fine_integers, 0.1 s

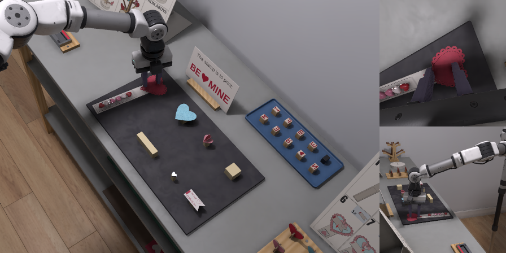R 882 90 29, -1 -1 -100, 94 -35 -1, 32. Base. Camera 330 -573 1040, 43 37 -82, 74 -66 9
88158,9011,2899,-25783,-17948,259,3182,0,0,0

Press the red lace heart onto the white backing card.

88107,9417,2668,-25505,-18345,258,2782,-12,1,0
